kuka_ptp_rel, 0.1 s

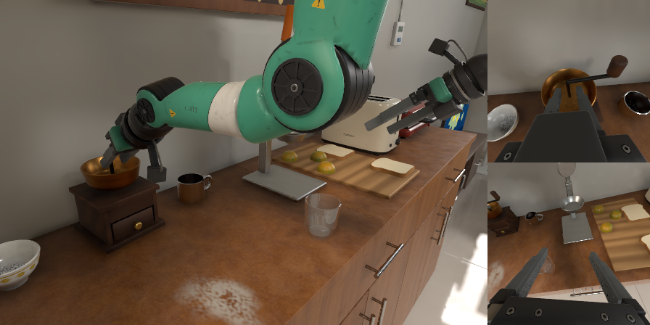R joints -16 -52 135 -1 -33 -161, 192 -148 228, 74 20 -64, 6 -97 -24, 80. L joints 19 2 84 10 -33 -13, 453 333 165, 79 17 -59, 22 -98 0, 28. Torso joints 503. Base. Camera -183 450 398, 77 -52 -37, -55 -83 1

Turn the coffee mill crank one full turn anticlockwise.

R: PTP_REL {A1 0.07, A2 0.03, A3 0.00, A4 0.09, A5 -0.02, A6 -0.12}
L: PTP_REL {A1 -0.15, A2 0.82, A3 -1.68, A4 -0.26, A5 1.00, A6 0.42}
L: GRIP(26.6)
